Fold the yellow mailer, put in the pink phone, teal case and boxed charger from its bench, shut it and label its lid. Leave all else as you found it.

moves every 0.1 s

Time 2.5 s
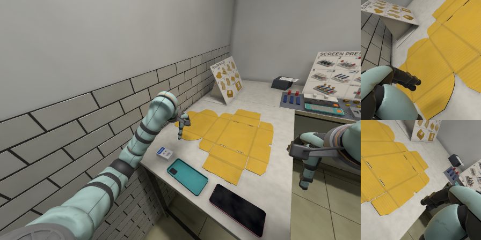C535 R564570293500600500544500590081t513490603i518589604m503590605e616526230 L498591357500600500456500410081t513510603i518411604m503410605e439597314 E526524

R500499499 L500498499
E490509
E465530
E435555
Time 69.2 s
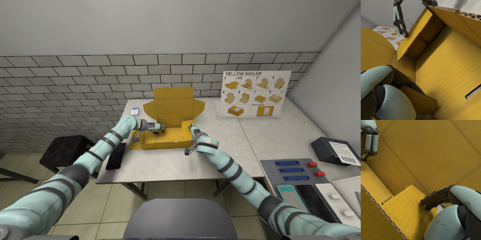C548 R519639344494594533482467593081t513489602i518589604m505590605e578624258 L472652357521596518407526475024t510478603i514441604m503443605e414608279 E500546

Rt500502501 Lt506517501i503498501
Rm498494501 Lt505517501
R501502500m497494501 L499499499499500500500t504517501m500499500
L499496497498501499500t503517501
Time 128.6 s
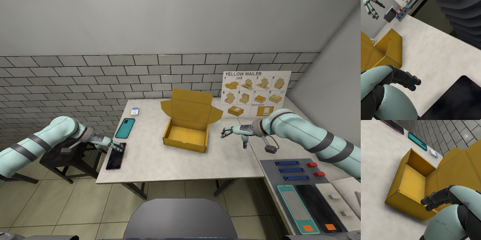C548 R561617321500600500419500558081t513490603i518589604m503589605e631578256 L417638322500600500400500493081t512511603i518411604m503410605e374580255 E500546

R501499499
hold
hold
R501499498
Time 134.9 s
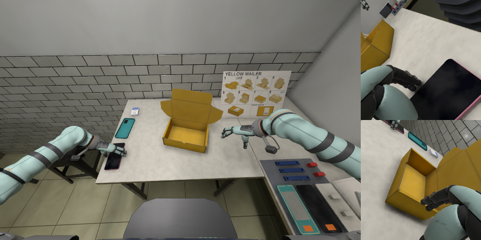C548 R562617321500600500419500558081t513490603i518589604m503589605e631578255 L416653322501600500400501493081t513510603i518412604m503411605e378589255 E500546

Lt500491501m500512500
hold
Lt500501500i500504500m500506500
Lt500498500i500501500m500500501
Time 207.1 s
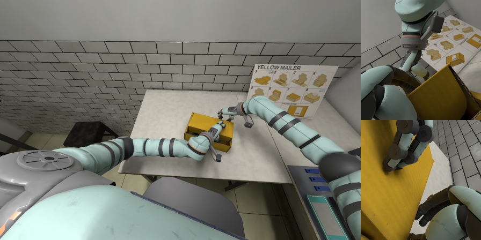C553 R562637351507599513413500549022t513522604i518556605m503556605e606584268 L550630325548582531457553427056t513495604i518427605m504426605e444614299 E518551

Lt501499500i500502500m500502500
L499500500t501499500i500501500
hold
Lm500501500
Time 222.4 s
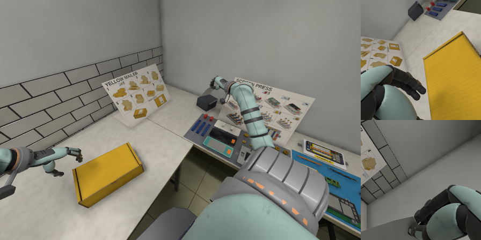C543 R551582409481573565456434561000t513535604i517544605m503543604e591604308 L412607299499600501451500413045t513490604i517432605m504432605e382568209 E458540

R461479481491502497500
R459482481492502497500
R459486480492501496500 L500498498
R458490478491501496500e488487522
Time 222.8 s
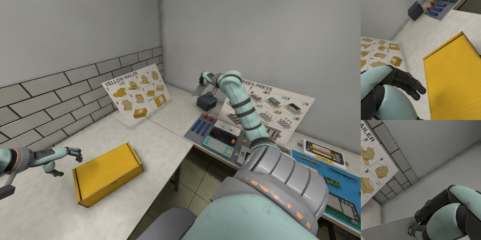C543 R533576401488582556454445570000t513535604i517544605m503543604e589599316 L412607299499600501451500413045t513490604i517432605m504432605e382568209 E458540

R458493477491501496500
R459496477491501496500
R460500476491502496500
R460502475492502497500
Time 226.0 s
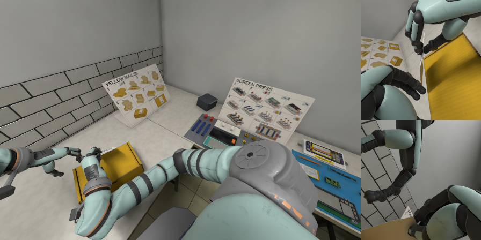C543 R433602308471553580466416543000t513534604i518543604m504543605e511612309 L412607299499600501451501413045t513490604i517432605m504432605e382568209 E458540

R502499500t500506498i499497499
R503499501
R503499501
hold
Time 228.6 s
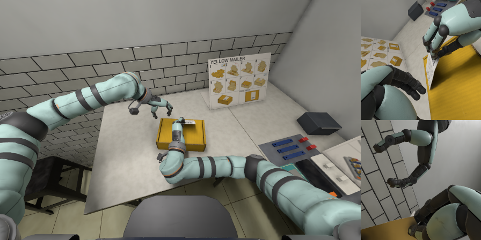C550 R504609332532549581488417555000t513534604i518544605m504543605e568609283 L482605342500600502405501468045t513490604i517432605m504432605e400566295 E500546

R500518489e500506493
R500519487e500507492 L504500499
R500519487t501506498i500495498m500498499e499508490 L522508498
R500517488e499508490 L540516497
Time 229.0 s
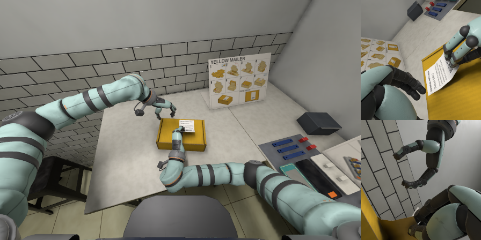C550 R504617327532549581488417555000t513534604i518544605m504543605e569613280 L489608342500600502405501468045t513490604i517432605m504432605e403567297 E500546

R501510492e499505494 L548518498
L548519497
L542519497
L532517497
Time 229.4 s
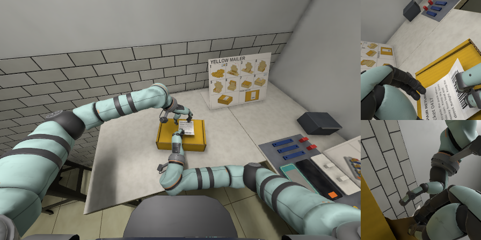C550 R504619326531549581488417555000t514534604i518544605m504543605e568614278 L507617341500600501405500468045t513490604i517432605m504432605e418573303 E500546

R501499499 L518515498
L506514499
L501514499
L499513499
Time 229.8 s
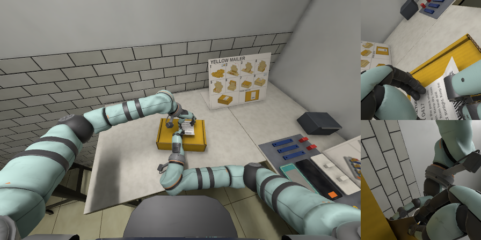C550 R504619326532550581488417555000t514534604i518544605m504543605e568614278 L511623341500600502405501468045t513490604i517432605m504432605e422578303 E500546

L500508499
Rt500508497
Rt499510497m500497499 Lt499499500
Rt499511496i499495498m500497498 Lm500499501
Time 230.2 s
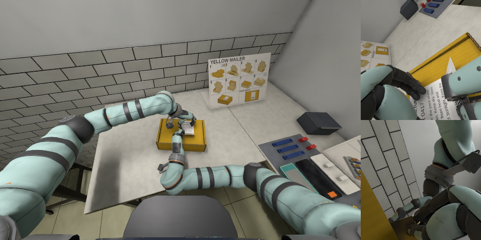C550 R504620327532549581488417555000t514534604i518543605m504543605e568614278 L511624342500600502405501468045t513490604i517432605m504432604e422579303 E500546

R500499500
Ri499494497m500496498 Lt498498500
Ri499493497
R501498499
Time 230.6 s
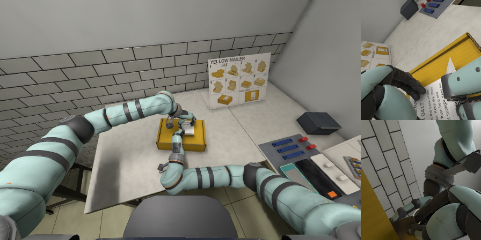C550 R504620327532549581488417555000t514534604i517544605m503543605e568614278 L511624342500600502405501468045t513490604i517432605m503432605e422579303 E500546

R500499500
L499505499500500501500i501499501m500498502
Lt498497500
hold
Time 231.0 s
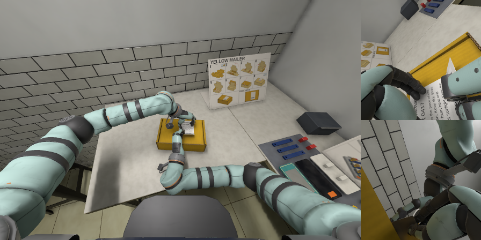C550 R504620327532549581488417555000t513534604i517544605m503542605e568614279 L510624342501600503405501468044t512489604i518432606m504432605e422579303 E500546

Rm500497499 L500505499
Rt500505499i500497499m500499500
Rt500499500i500501500m500500499 Lt500499500i501498500
Rm500501500
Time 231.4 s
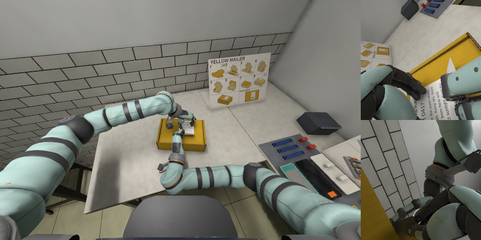C550 R504620327532549581488417555000t513534604i517545605m503543605e568614279 L511624342501600503405502468044t512489604i518432606m504432605e422579303 E500546

Rt500498500i500502500m500502500
Rt500498500i500502500m500503500 Lm499497501
Rt500496500i500504500m500504500 Lt501500500
Rt500489500i500509500m500511500
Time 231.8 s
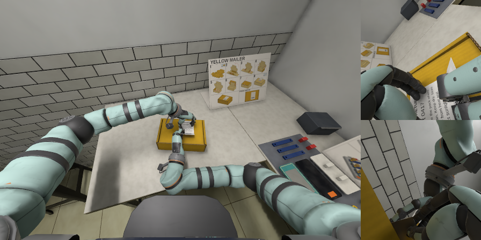C550 R504620327532549581488417555004t513531604i517548605m503547605e568614279 L511624342501600503405501468044t512489604i518432606m503432605e422579303 E500546

Rt500486500i500510501m500511501
Rt499486500 Li500499499
Rt499488500i501504500m500504500
Rt498492500 Lt502501501
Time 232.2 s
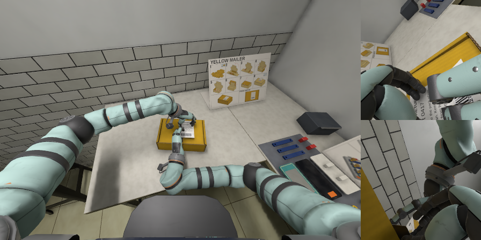C550 R504620327532549581488417555028t514516604i518557605m503557605e568614279 L511624342500600503405501468045t512489604i518431605m503432605e422579303 E500546

R502499500 Li500501500
R502498498t497498500i500501500
R501498496t496499500
R500498491t496500500 Lt502502500
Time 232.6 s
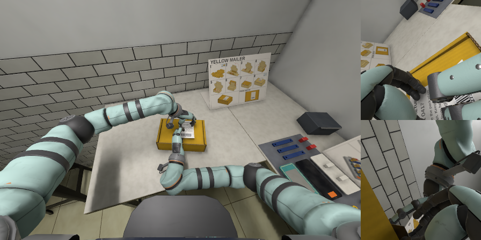C550 R504620326532549581488417555029t514516604i518557605m503557605e568614278 L511624341500600502405501468044t512489605i518432605m503433605e423578303 E500546

R500498486t495501500 Lm500496502
R500499481499500500500t499504500 Lt502501500
R499500477497501500500t501505500 Lm500496502
R499501473496501500500 Lt502501500
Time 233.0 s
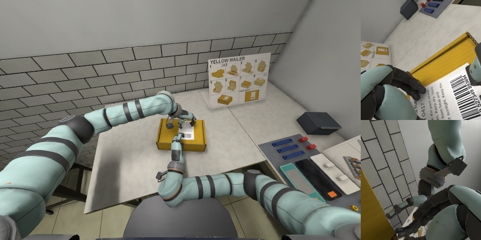C550 R504620317532552579489419558026t511519604i518557605m503557605e567618273 L511624342500600503405501468044t512489605i518432605m503432605e422579304 E500546

R499501471495500500500e497510484
R501503476494497502500e503506489
R505507486493494506500e514501495 Lm500496502
R508510494493491508500 Lm500496502
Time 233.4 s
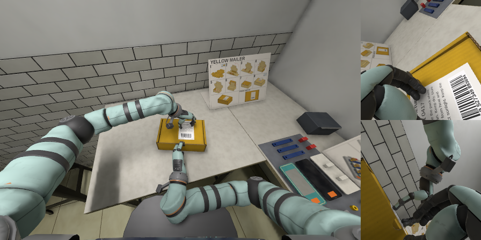C550 R504623308523561576489424564025t512520604i518557605m503557605e570620268 L511624342500600503405501468045t513489605i518432605m503432605e422579304 E500546

R509512498493488509500
R510513500492488510500
R510513500492488510500 Lt502501500m500495502
R509511500493488510500 Lt502501499
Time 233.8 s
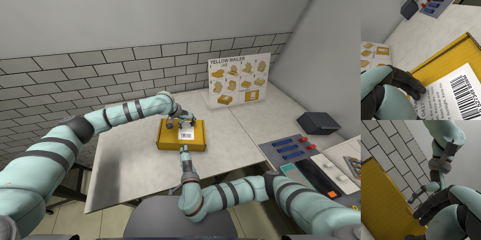C550 R507629308500571571487430570025t512520604i518557605m503557605e583615272 L511624342500600503405501468045t513490605i518432605m503432605e422579304 E500546

R509510501493489509500
R507507505495493506500e519482513
R503503509498497503500 Lt499500500
R501500509 Lt498499501
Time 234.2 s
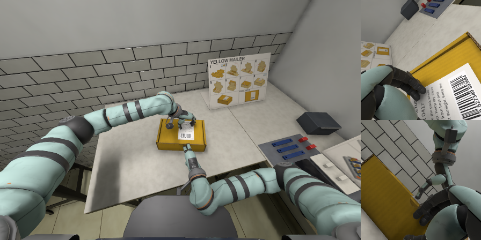C550 R509632310488574566486433573024t512520604i518557605m503557605e591608277 L511624342501600503405502468046t514490604i518432605m503432605e422579303 E500546

Lm500494502
Rm500502501
Rm500503501
hold
L500504498t499500500
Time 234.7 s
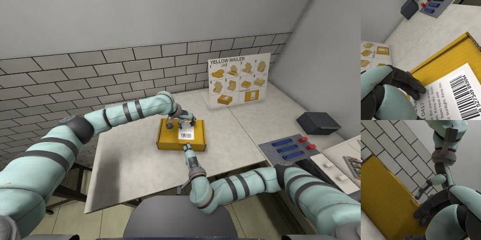C550 R509632311488574566486433573024t512521604i518557605m503556605e592608277 L510624342500600503405501468045t513490605i518432605m503432605e422579304 E500546

Rm500504501 L499503496
L499502490499504501500
R500499501 L499502482499510501500
Rm500505502 L499503478499513501500m501498501
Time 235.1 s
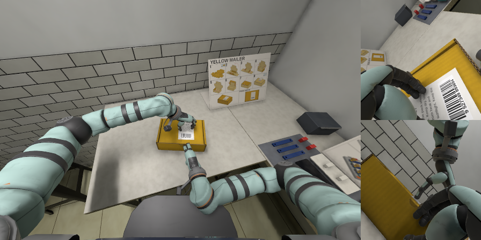C550 R509632311488574566486433573024t512521604i518557605m504556605e592608277 L510624337501600503403501477047t513489605i518432605m503427606e420579303 E500546

L498503478499514501500m501500501
Rm500506502 L498503477499514501500m502502501
L498502477499514501500m502503501
L498503483499511501500t500496499i499503500m501501499
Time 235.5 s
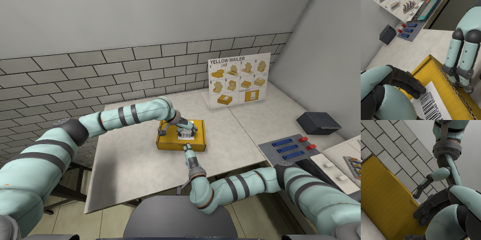C550 R509632311488574566486433573024t512521604i518557605m504556605e592608277 L510624328501600503400501496046t512489605i518432605m503429606e418580302 E500546

Rm500506501 L499504492t501491499i499506500m500503499
Lt501489499i499507500m500503499
Lt501493500i500503500
Rm500506501 L500502499499500501500t501497500i500499500m500503500
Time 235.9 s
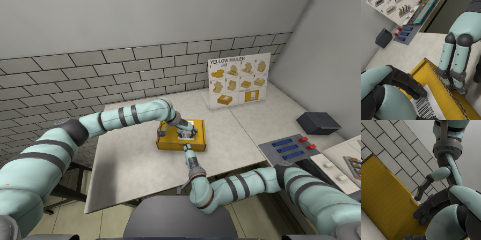C550 R509632311488574566486433573024t512521604i518557605m504557605e592608277 L509624327501600502400501499036t512483604i517438605m503431605e418580302 E500546

Lt501501500i500497500m500503500
Rt501499500i500502500m500508501 Lt501502500i500497500
R499498496t501493500i500507500m499515500 L499493499t501505501i500495501m500499501
R499498489t500488500i500512500m499521499 L498479499t501514502i500489502m500490502
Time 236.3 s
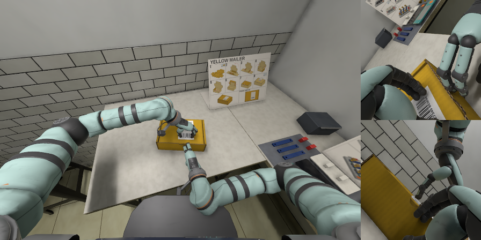C550 R509632309488574566486433573035t513517604i518562605m503567606e591608276 L509622326500600502400500499042t513487605i517433606m503431605e418579302 E500546

R503490487t500484500i500516500m500520498 L495468499t500522500i500479500m500481501
R509478489t500482500i500518500m500513499e509496498 L490467497500498499500t500521498i500480498m500481499
R514471492t500483500i500518500m500511500e513491502 L477471497500496498500
R516470495500500499500t500485499i500513499m500509501 L462476497500494497500
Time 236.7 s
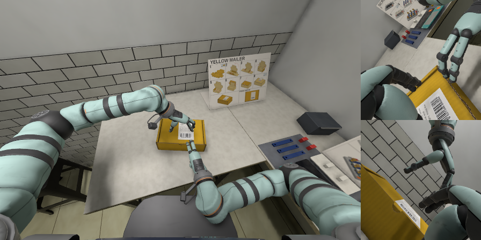C550 R514623305488574566486433573077t512496604i518585605m503585605e595607275 L502609326502600502400502494081t513509604i517413605m503411605e411571302 E500546

R518474505499498499500i500507499 L454479497500492496500
R523480520497495499500 L451480497500492496500
R528486532496492498500e541439520 L451480497499492496500
R532490538496491498500e542426516 L452481497499492496500
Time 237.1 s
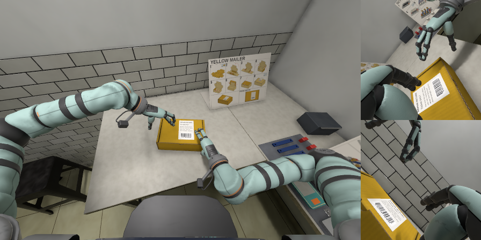C550 R525615315483578561477437574081t512489603i518589604m503590605e609591280 L481600325509600503402509482081t513510603i517413605m503410605e392565290 E500546

R533491540495491498500e537425506 L452481496500491496500
R533490541494491498500e530431496 L451480496500491496500
R533490541494490498500e523441489 L464485496500494497500
R532490541495490498500e517452487 L484493498
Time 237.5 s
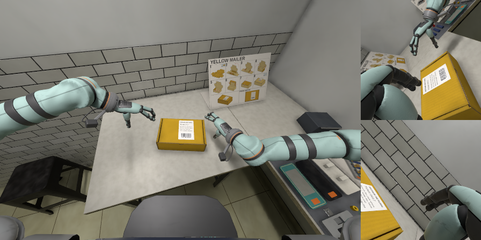C550 R539612334478583551464444575081t512489603i518589604m503590605e623560279 L464594324513599505405514471081t513510603i517413605m503410605e378558274 E500546

R532491541495490498500e510463489 L497498500
R533492542494490499500e506471492
R525493530495493499500e502485496
R510496511e501494499
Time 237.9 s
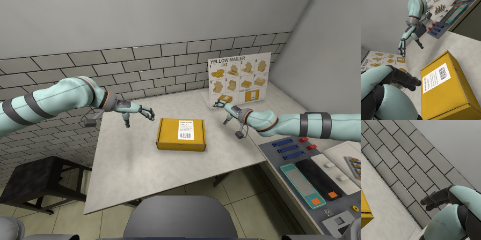C550 R551609348474587543454450574081t512489603i518589604m503590605e625548274 L463594324513599504405514472081t513510603i517413605m503410605e377557273 E500546

hold
hold
R499498498
hold
hold
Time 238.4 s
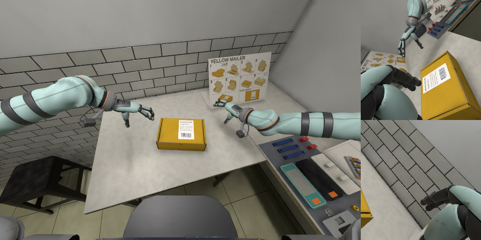C550 R551608348474587542454450574081t512489603i518589604m503590605e626547275 L464593324513599504405514472081t513510603i517413605m503410605e378557273 E500546

R499499499 L501499499
L501499499
hold
hold
